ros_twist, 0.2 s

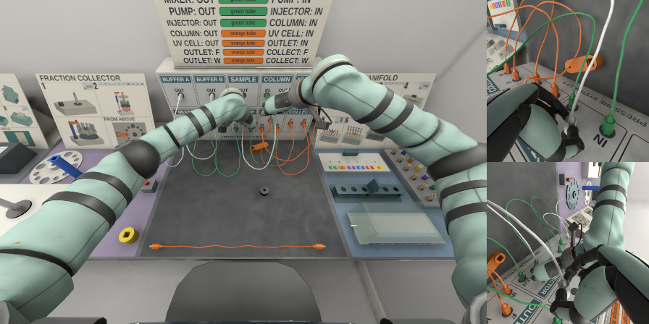R 553 -91 1099, 71 -8 -70, 0 99 -11, 4, tips 16 25 91, 18 46 92, 5 38 52. L 668 0 961, 71 30 -64, 0 91 43, 4, tips 15 -27 91, 15 -49 91, 6 -37 53. Base. Head 0 46. Camera 124 -1 1392, 62 0 -78, 0 -100 0

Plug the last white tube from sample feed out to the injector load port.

right_twist: {linear: {x: 0.000, y: 0.000, z: 0.000}, angular: {x: 0.00, y: 0.00, z: 0.00}}
right_gripper: {position: 0.000}
right_thumb: {thumb_x: 0.000, thumb_y: 0.000, thumb_z: 0.000}
right_index: {index_x: 0.000, index_y: 0.000, index_z: 0.000}
right_middle: {middle_x: 0.000, middle_y: 0.000, middle_z: 0.000}
left_twist: {linear: {x: 0.011, y: -0.001, z: 0.003}, angular: {x: 0.00, y: 0.00, z: 0.00}}
left_gripper: {position: 0.000}
left_thumb: {thumb_x: 0.000, thumb_y: 0.000, thumb_z: 0.000}
left_index: {index_x: 0.000, index_y: 0.000, index_z: 0.000}
left_middle: {middle_x: 0.000, middle_y: 0.000, middle_z: 0.000}
cmd_vel: {linear: {x: 0.000, y: 0.000}, angular: {z: 0.00}}
head: {pan: 0.00, tilt: 0.00}
